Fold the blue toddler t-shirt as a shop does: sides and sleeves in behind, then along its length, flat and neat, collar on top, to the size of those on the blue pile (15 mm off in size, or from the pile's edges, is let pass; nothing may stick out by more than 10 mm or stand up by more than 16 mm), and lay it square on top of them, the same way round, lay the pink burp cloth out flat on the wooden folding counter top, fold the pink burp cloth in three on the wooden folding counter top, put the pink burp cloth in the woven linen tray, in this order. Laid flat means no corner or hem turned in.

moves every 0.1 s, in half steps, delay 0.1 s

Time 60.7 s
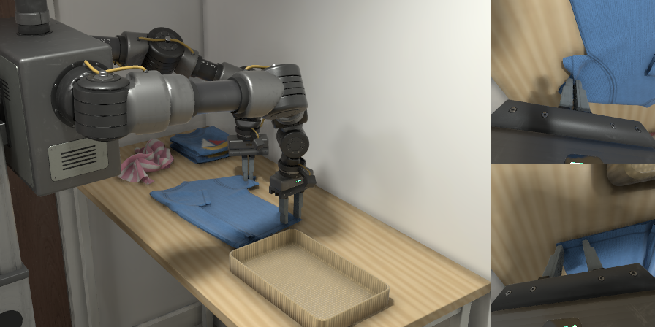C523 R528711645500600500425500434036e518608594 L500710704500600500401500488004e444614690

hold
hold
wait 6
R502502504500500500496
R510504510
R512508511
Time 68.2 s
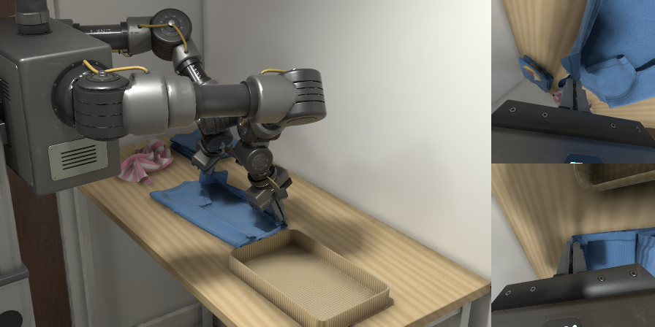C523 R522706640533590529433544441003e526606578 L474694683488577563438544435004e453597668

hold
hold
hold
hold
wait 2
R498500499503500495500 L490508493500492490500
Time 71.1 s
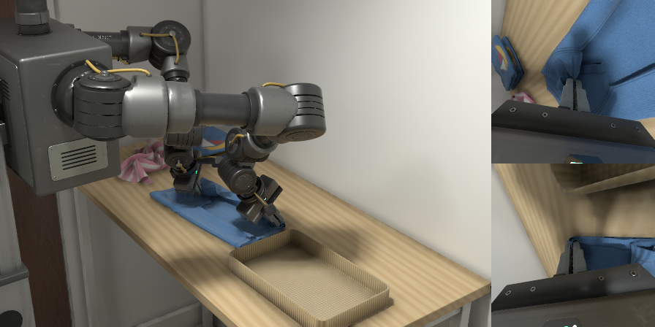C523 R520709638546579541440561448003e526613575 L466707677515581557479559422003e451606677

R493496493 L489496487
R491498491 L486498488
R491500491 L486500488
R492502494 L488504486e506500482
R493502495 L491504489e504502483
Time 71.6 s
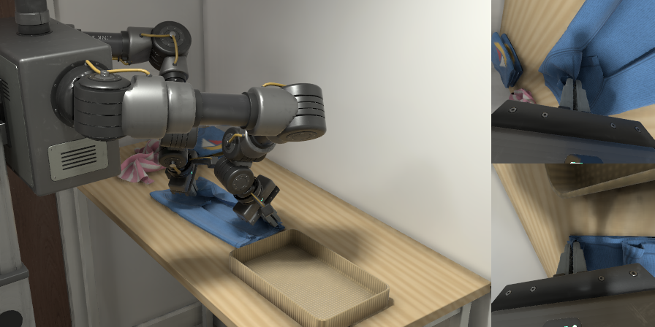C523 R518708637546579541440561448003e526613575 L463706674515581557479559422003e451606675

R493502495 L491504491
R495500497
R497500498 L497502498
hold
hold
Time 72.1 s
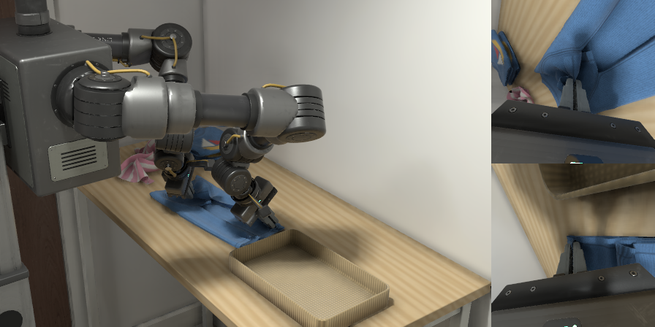C523 R517708636546579541440561448003e526614575 L461707672515581557479559422003e452607673

hold
R500498500500500500510 L500498500500500500508
R500496500500500500508 L500496500
hold
R500498500498500499505
R500500500495500504500 L498500499494500501500
R497500500491500509503 L498500499488502504503
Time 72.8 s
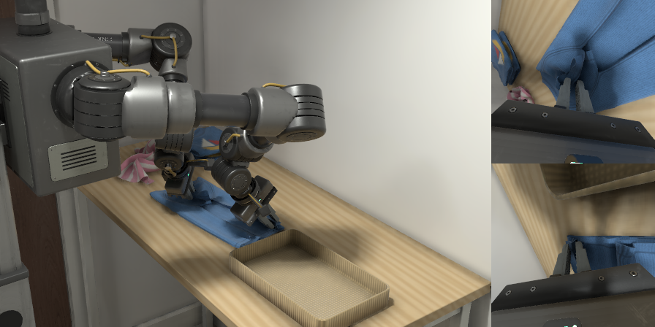C523 R517708635546579540440561448011e526613575 L461707672515581557479559422011e452607673

R497500498487500515500 L500500497483504507500
R495500497484500518503 L498500496477506508503
R493502495482500522500 L497500493474506509500
R492502494480500525504 L496502495471506509505
R492500494477500525500 L497502493470506511500
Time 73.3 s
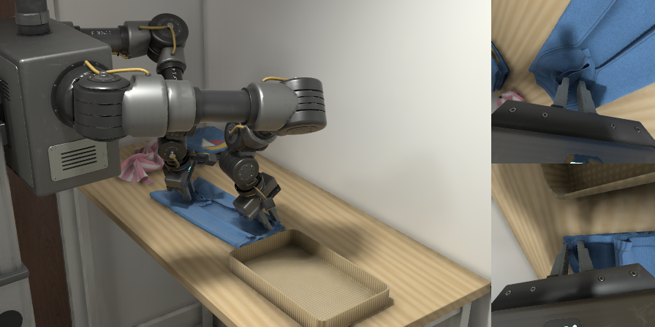C523 R516708635535588531433547442017e527610576 L461707671512590543473544414017e448603685

R492500494477500525505e497478515 L496500492469506510504
R492500494477500525500 L497500490469506510500
R493498493477500525505 L497498490469506510505
R491498491480500525500 L496498492471506509500
R492498494482500522500 L496498492474506509500
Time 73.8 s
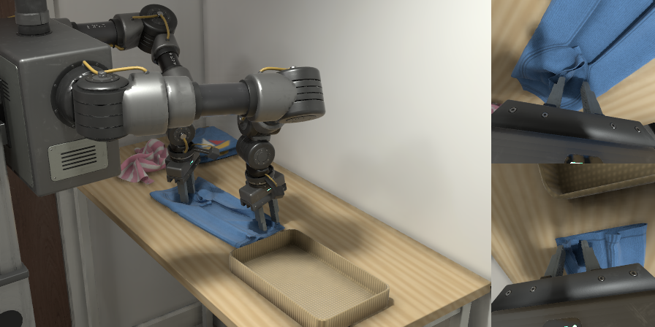C523 R514708633514598512426518435031e526605579 L460707669505598517466517408031e439601702

R493498495486500517500 L497498493478504507500
R496498495489500512500 L499498494485502504500e483498520
R498500496493500507500 L500498497490502503500
R498500499498500503503 L500500497497502500503
L498500499500500500500
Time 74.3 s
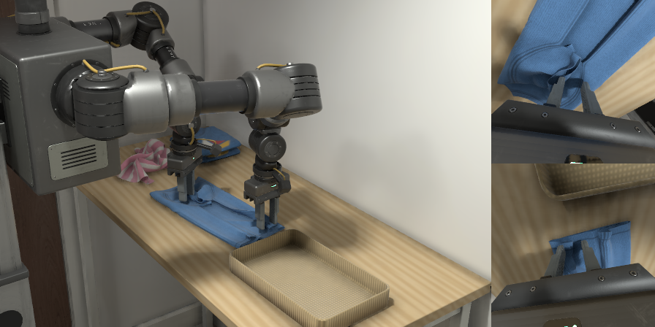C523 R513708632500600500425500434031e524605582 L460706668500600500462500407031e433601709

hold
hold
R500500500
hold
hold
hold
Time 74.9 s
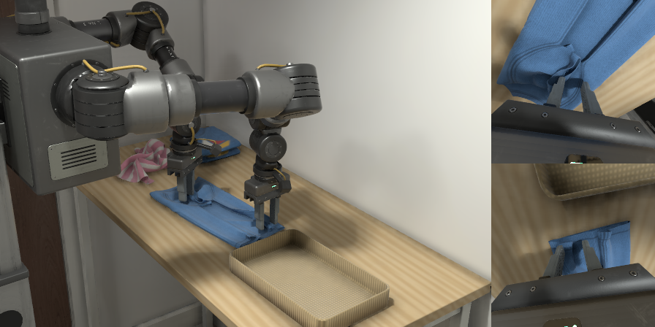C523 R512708632500600500425500434034e524605582 L459707668500600500462500407034e433601709

hold
hold
R502498501495500504500 L504492508500506500495
R503496502491500509500 L510484514500512500490
R504496505490500510500 L513480519500516500500
R501496506492500511500 L513484519500516500485
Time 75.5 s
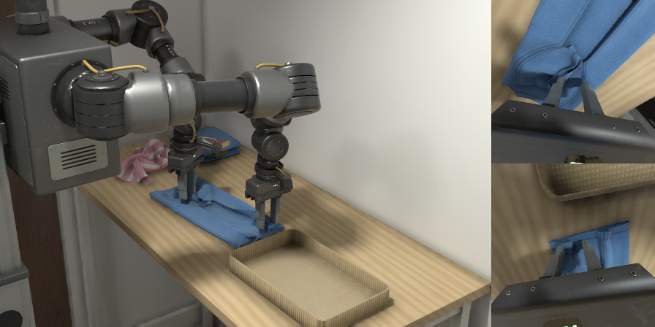C523 R513708632497600497425496434034e524605584 L460705669500600500458500409034e432599710

R500496503490500510500 L514488518500516500500
R502496501490500510500 L514492518500518500480
R500498503489500512500 L518496520500518500500
R499498502489500512500 L518500523500518500494
R499498502490500510500 L521504525500520500500
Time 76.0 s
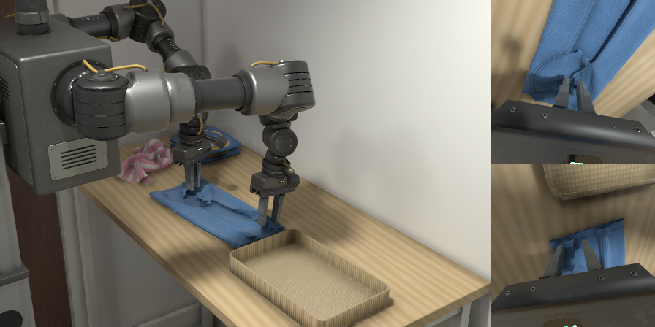C523 R513707633487599489426483435034e521605589 L464702674500600500445500417014e431596711

R498498499492500511500 L524504525500520500500
R500498497492500511500 L523506523500520500500e507496490
R498498499490500510500 L521506522500520500493
R498500499 L516506516500520500500
L511508513500520500500
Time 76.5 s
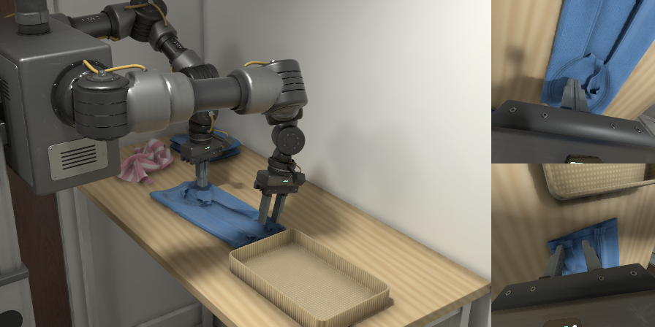C523 R513706633478596481428470437034e517607595 L470704680500600500431500428000e432595710

R498502499500500500500 L505512506
R497504498 L503516500
R498504496 L501518498
R498502496 L498518499
R495502497 L497510500
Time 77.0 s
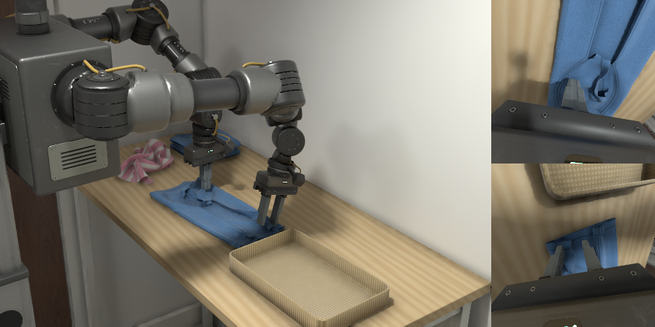C523 R512707632477595480428469437034e517607596 L471707682500600500425500434000e433598709

L497504500
R493500495 L495500497
R493498495 L492500494
R493498495 L489500495
R493500495 L487500494e494508508
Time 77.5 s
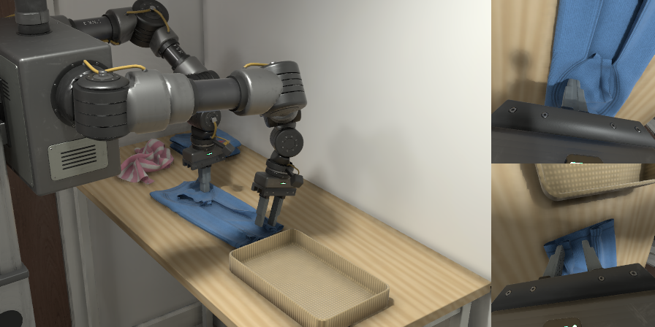C523 R511707631477595480428469437034e517607595 L470708681500600500425500434000e433599709

R495500494 L486500492e493512510
R493500493 L484500491e490512510
R492498494 L480500491e494508508
R490500493 L478500489e495504507
R491500491 L476500488e491502509
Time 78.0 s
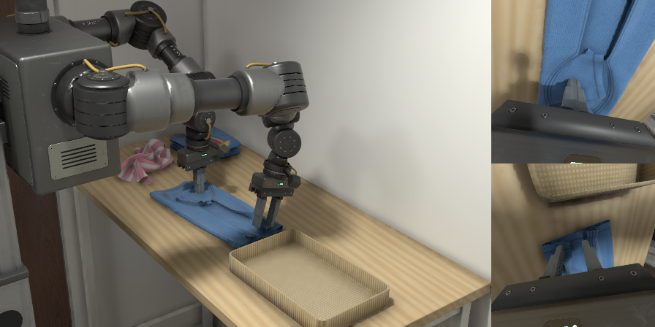C523 R509707630477595480428469437034e518607593 L467708679500600500425500434000e431601711

R491498491 L478498487
R490500490 L473500486
R489500492 L472500485500502500500
R490500490 L470500484
R490500490 L467500481
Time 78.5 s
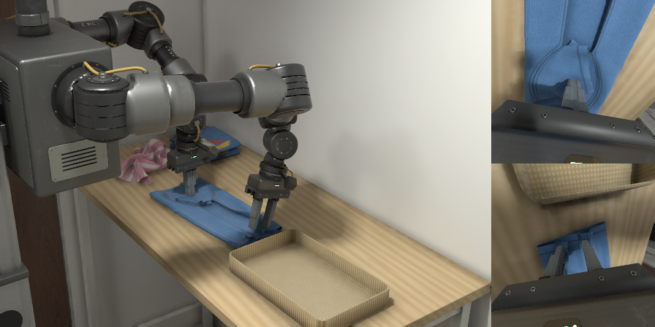C523 R507707628477595480428469437034e520607591 L460708676500600500425500434000e429602713

R488500489 L466500483
R487500491 L466500483
L479500488
R497500498 L492500494
hold
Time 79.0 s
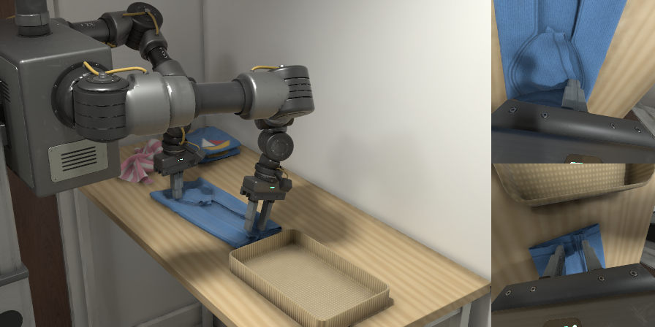C523 R504707626477595480428469437034e521607588 L452708672500600500425500434000e428603714

hold
hold
hold
R498498499 L498498499
R495500497 L497496498
R495500494 L497492498
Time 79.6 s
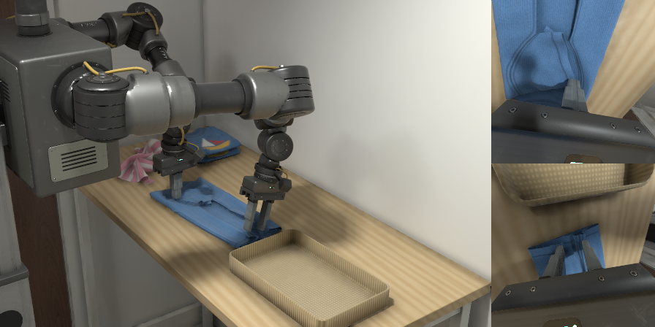C523 R504707626477595480428469437034e521607588 L452708671500600500424500434000e428603714

R493500493 L498490499
R492498494 L498486499
R493498495 L500484500
R493498495 L500484500
R493498493 L500482500500500500510
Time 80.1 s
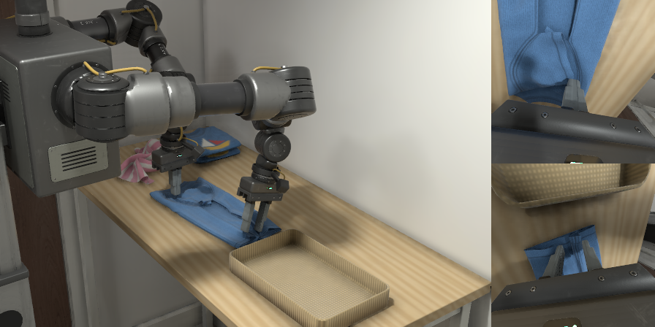C523 R503707624477595480428469437034e522607587 L452705671500600500425500434000e428600715

R495496494506496495500 L503478502500504500506e500474500
R496492495513492489500 L505474506500510500509
R496486495516488484500 L510468510500512500500
R495482494516488484500 L515464513500512500515
R496476492516488484500 L522458518500512500500
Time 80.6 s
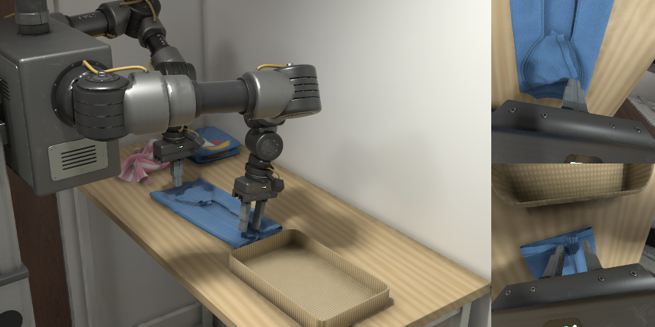C523 R501705623486598487430481431034e524605583 L453699673500600500421500439000e427595715

R496474492516488484500 L523456519500514500520
R497472493516488484500 L524458517500514500500
R496472492515488486500 L523460516500512500504
R494470491509484491500 L522464513500514500500
R491470489502480497500 L522466513500516500504
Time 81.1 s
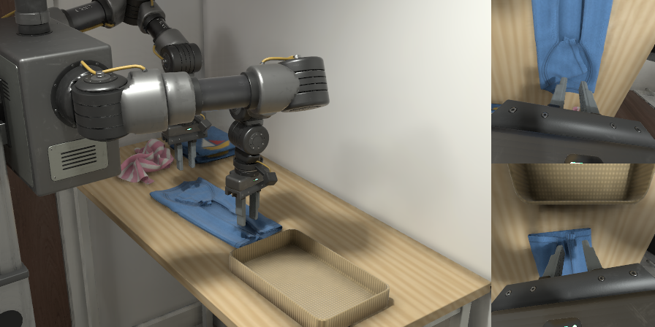C523 R500698621500600500437500422034e527599576 L459688677500600500414500449024e426586716

R491468489500476500500 L524468512500518500500
R491468489500476500500 L522468511500518500503
R491464489500476500500 L523468509500518500500e504470488
R489462487499476502500 L524470507500518500503
R488460486499474502500 L524470507501518498500
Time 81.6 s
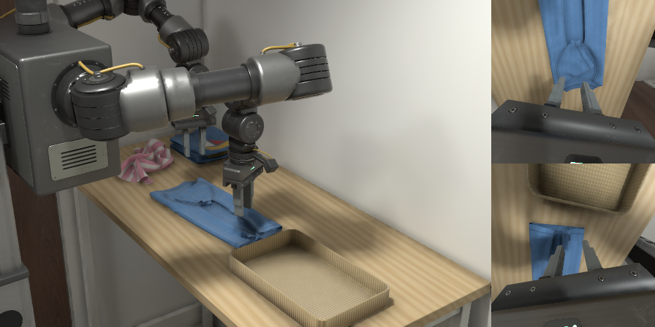C523 R498690618500600500455501411034e528592574 L465680680500600499407500463034e425579714

R489462487500476500500 L523474506500518500500
R494474491500486500500 L515482506500512500500
hold
L500500500
hold
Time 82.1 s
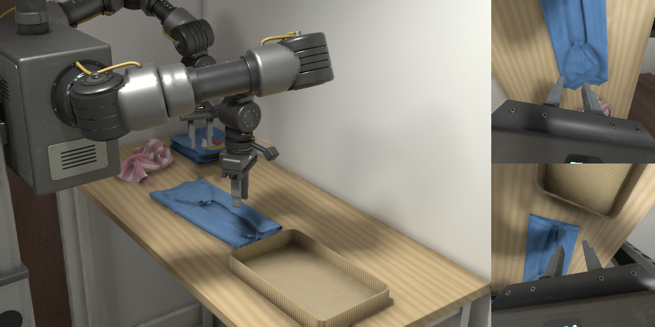C523 R496683616500600500467500406034e528586572 L469675681500600500404500473034e426575712

hold
R506498502500514500500e497492500 L508504486500510500509
R514496500500530500500 L514510473500522500518
R523496502500538500500 L517514466500526500500
R529496501500540500500 L517514466500526500524
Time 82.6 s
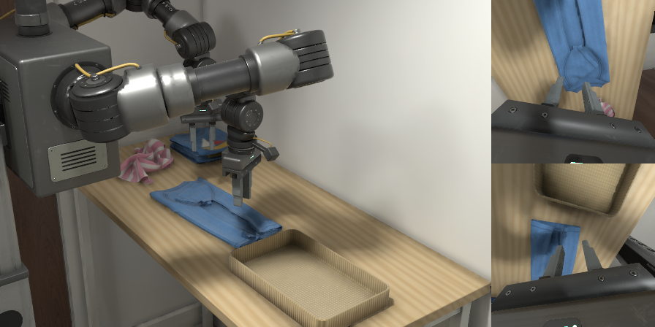C523 R498683616500600500455500411034e528585571 L471677678500600499402500482044e428576710

R532496503500538500500 L516516467500526500500
R535494503500538500500 L515518469500528500507
R538494502500538500500 L514518470501528498500
R542494503500538500500 L514518473501526498507e524502470
R544494504500538500500 L514520473500526500500e524504470
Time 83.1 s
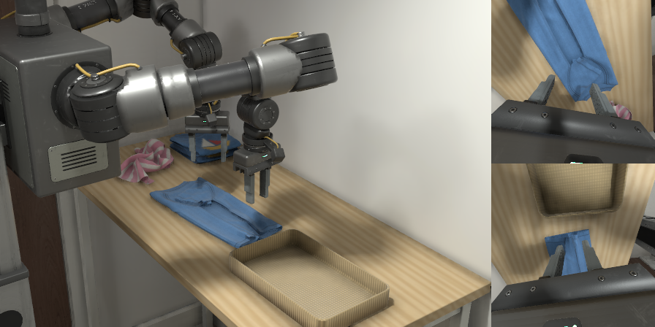C523 R507682617500600500427500432034e529586567 L475681670500600500400500507074e434578704

R544492504500538500500 L514520473500526500505e521508473
R544492504500538500500 L511522474500526500500e520514475
R544492504500538500500 L512522476500526500505e518516478
R544494504501538498500 L512522476500528500500
R544494504500538497500 L512522476500528500503
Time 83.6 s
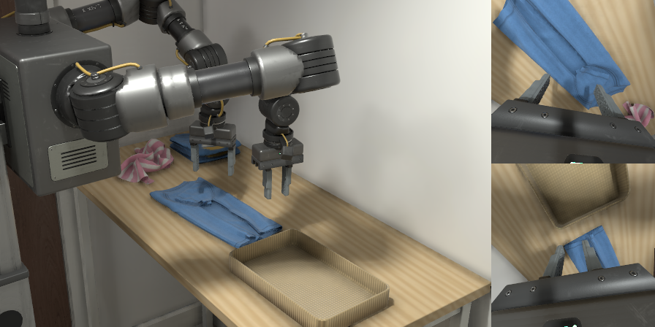C523 R519680618499600500408499460034e530585564 L478687663500600500405500530084e440581696

R540494502498538499500 L511522478500526500500
R538494502500538500500 L509524480500526500500
R535494503500538500500 L510524483500526497500
R529496504500538500500 L508524481500526497500
R525496503500538500500 L508524481500526500500
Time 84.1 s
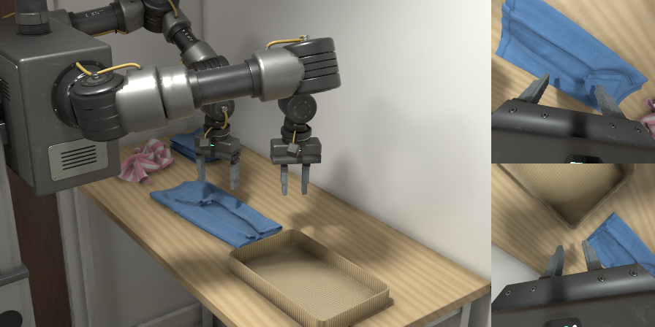C523 R529678618500600500400500493034e530586562 L481693658500600500414500552087e444585691

R519496501501538498500 L507526483500526500503
R512496501501538498500e498490503 L509526484500522500500e509532487
R504498501500538500500e495482507 L508528486500518500500e507536493
R499498502500538500500 L506530487500514500500e506540495
R499500502500538500500 L505530489500514500500e505542496
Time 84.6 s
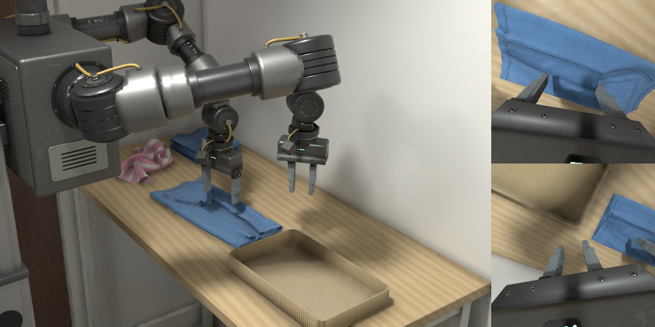C523 R532678619500600500404500527034e530585563 L483700654500600500426500568090e447591687

R500500500498538499500 L506532487500514500500
R501502498500538500500 L505534489500514500500
R498500499500538500500 L505536489501514498500e504534488
R498500499500536500500 L504532491501514498500e502542494
R499498502500522500500 L502522494
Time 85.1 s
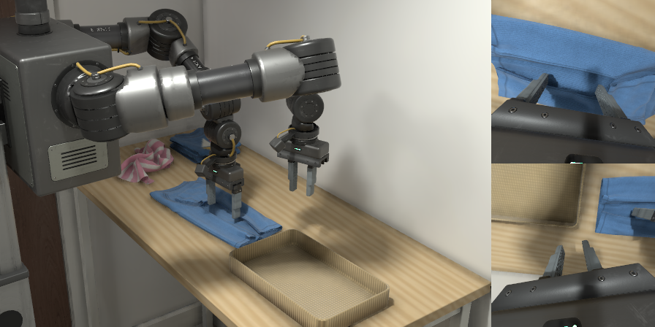C523 R532678619500600500419500558034e530586562 L485709651500600500435500576090e448601684

hold
hold
hold
hold
L499504502
L499508502
